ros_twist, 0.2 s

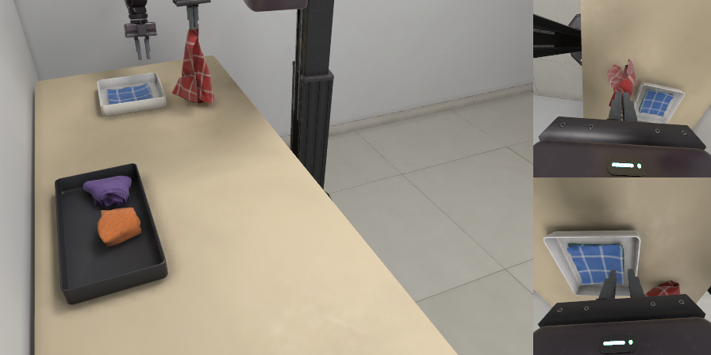R 493 -214 133, 0 26 -97, -98 -19 -5, 20. L 308 12 311, 2 -5 -100, 97 25 0, 2. Base. Camera 388 1526 803, -17 -79 -60, -98 21 0

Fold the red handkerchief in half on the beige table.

right_twist: {linear: {x: -0.001, y: -0.004, z: -0.001}, angular: {x: 0.00, y: 0.00, z: 0.00}}
right_gripper: {position: 0.020}
left_twist: {linear: {x: 0.000, y: -0.004, z: -0.001}, angular: {x: 0.00, y: 0.00, z: 0.00}}
left_gripper: {position: 0.003}
cmd_vel: {linear: {x: 0.000, y: 0.010}, angular: {z: 0.02}}
